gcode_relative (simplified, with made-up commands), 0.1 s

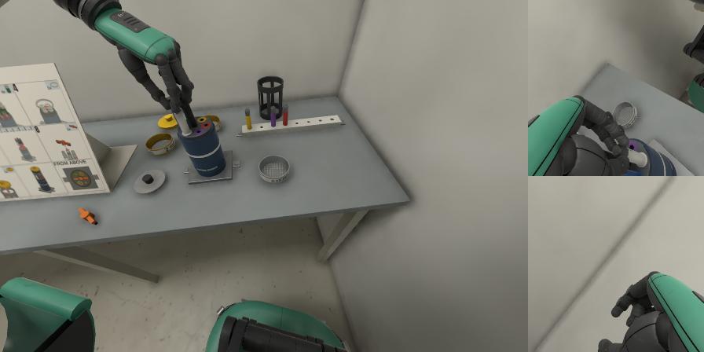R 481 -95 686, 58 0 -82, 82 -1 58, 17, tips 15 24 124, 15 70 126, 6 43 74, -10 40 66, -22 39 60. L 462 271 214, -1 -2 -100, 1 100 -2, 10, tips 14 -34 124, 24 -57 125, 5 -60 126, -11 -43 56, -22 -42 51. Base. Head 13 38. Camera 187 19 387, 60 18 -78, 22 -97 -5

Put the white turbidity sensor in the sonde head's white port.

T1 G91 G1 X0.0 Y0.0 Z0.0 A0.0 B0.0 C0.0 S17.6
T2 G91 G1 X0.2 Y0.3 Z3.1 A0.0 B0.0 C0.0 S14.5
T2 M100 (thumb) -0.1 1.9 0.1
T2 M100 (index) -0.1 -2.1 0.2
T2 M100 (middle) 0.0 -2.0 0.2
